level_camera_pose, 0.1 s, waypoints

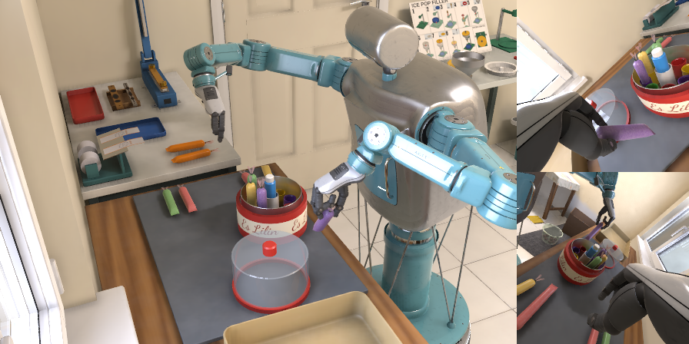R -147 719 1433, -1 100 0, 28 0 -96, 16, tips 15 25 124, 16 69 126, 6 44 74. L 129 761 1086, -5 100 4, 96 4 27, 10, tips 15 -30 124, 15 -65 125, 6 -44 68. Base. Camera 928, -2 51 86, 100 4 0
R463680608499600500528500404016t500500500i500500500m500500500 L532690521495600504596504527010t500500500i500500500m500500500 B500500500

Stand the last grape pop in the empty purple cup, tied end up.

Rt500499500i500499500 L528677531494599485599507512000t500495499i500504499m500500501
